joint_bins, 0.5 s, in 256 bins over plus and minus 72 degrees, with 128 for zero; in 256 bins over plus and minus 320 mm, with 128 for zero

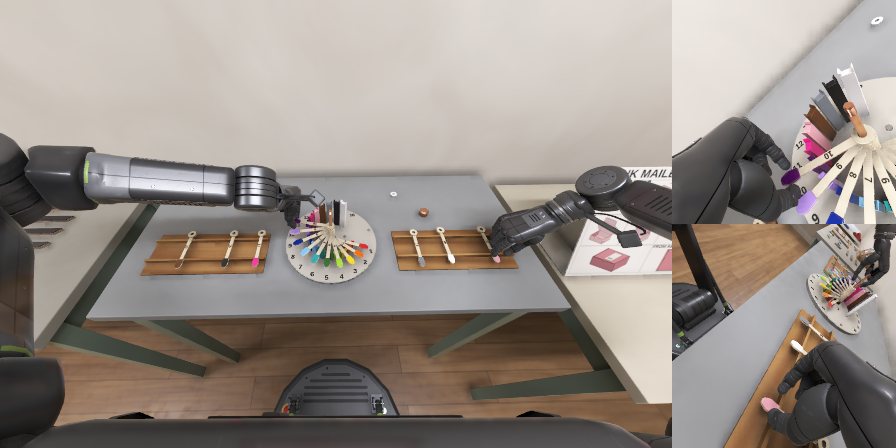R joints 94 75 -109 80 132 -77 -101, 393 -428 899, 0 0 -100, -9 100 0, 9, tips 15 30 124, 15 64 126, 6 43 74, -10 40 66, -22 39 60. L joints 102 38 -113 116 52 -63 84, 477 107 935, 0 0 -100, -99 13 0, 10, tips 15 -29 124, 15 -64 125, 7 -44 70, -10 -41 65, -21 -39 60. Torso joints 304. Base. Head 0 49. Camera 86 -2 1390, 64 0 -77, 0 -100 0

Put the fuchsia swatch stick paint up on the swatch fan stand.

128 128 128 128 128 128 128 23 128 128 128 128 128 128 128 128 128 128 128 128 128 128 128 133 129 132 130 135 121 129 25 128 128 128 128 128 128 128 128 129 128 128 128 128 128 128 128 128 128 128 128 128
